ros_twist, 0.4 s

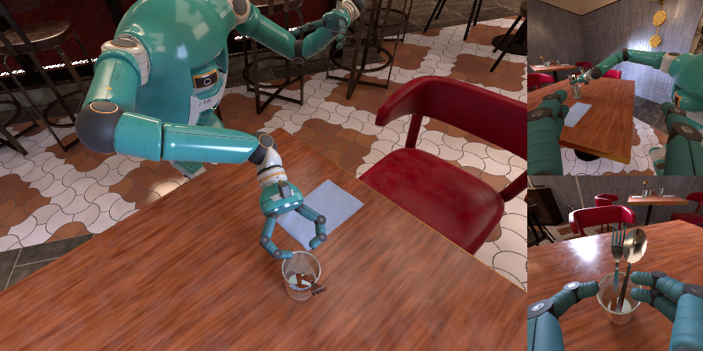R 704 -391 135, 73 -53 -43, -58 -81 1, 39, tips 0 -29 130, 12 27 131, -12 27 131. L 447 173 291, -7 -99 -7, -100 7 -1, 126, tips 0 75 145, 12 -74 147, -12 -74 147. Camera 819 -637 659, -41 54 -74, 83 55 -7

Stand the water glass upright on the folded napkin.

right_twist: {linear: {x: -0.043, y: 0.010, z: 0.010}, angular: {x: 0.12, y: 0.09, z: -0.02}}
right_gripper: {position: 0.039}
right_thumb: {thumb_x: 0.000, thumb_y: 0.000, thumb_z: 0.000}
right_index: {index_x: 0.000, index_y: 0.000, index_z: 0.000}
right_middle: {middle_x: 0.000, middle_y: 0.000, middle_z: 0.000}
left_twist: {linear: {x: 0.000, y: 0.000, z: 0.000}, angular: {x: 0.00, y: 0.00, z: 0.00}}
left_gripper: {position: 0.126}
left_thumb: {thumb_x: 0.000, thumb_y: 0.000, thumb_z: 0.000}
left_index: {index_x: 0.000, index_y: 0.000, index_z: 0.000}
left_middle: {middle_x: 0.000, middle_y: 0.000, middle_z: 0.000}
